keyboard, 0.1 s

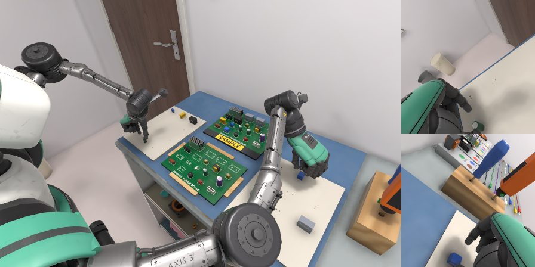R 258 487 375, -1 100 0, 71 0 -70, 21, tips 15 21 124, 15 71 125, 7 44 74, -10 40 66, -21 39 59. L -280 488 603, -1 100 1, 73 1 -68, 18, tips 15 -24 125, 15 -70 126, 6 -44 74, -10 -40 66, -21 -39 60. Base. Camera 551, -6 64 76, 100 10 0

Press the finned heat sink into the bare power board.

L> d1 f2 s2 e1 x5 thumb 0 0 -1 index 0 1 -1
